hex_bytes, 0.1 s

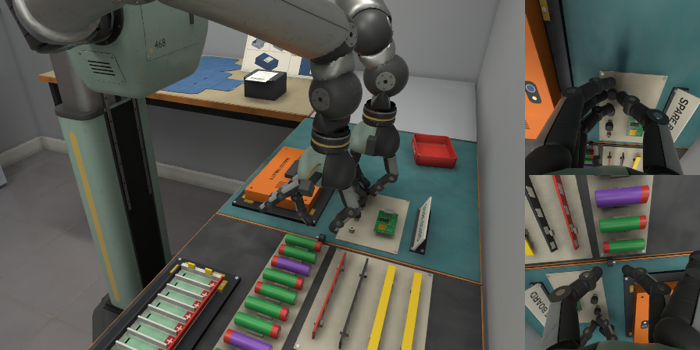R 98 421 563, -2 100 2, -91 -3 42, 28, tips 0 -24 145, 23 103 129, 0 22 147, -23 101 131. L 210 434 693, -2 100 2, 91 2 -42, 11, tips 0 15 145, 23 -5 145, 0 -14 147, -23 -3 145. Base. Camera 467, -1 50 86, 100 1 0

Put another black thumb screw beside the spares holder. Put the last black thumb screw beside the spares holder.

800800800800800800C748008008008008008008008008008008008007FC80280F800800800FFF800800800800800800800800800800800800800800800
